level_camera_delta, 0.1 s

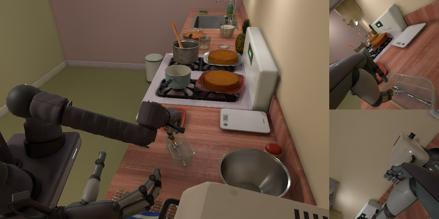R -92 389 370, 42 -13 90, 91 3 -42, 114, tips 15 -24 137, 21 109 141, 4 109 141, -13 110 136, -28 111 118. L 20 615 744, 5 97 22, -45 22 -87, 8, tips 15 -25 139, 15 -59 141, 7 -35 80, -9 -32 70, -22 -32 63. Camera 721, -2 56 83, 100 3 0

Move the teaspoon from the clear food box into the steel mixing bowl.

R500500500500500500500 L497503495504499502500t500500500i500500500m500500500r500500500l500500501
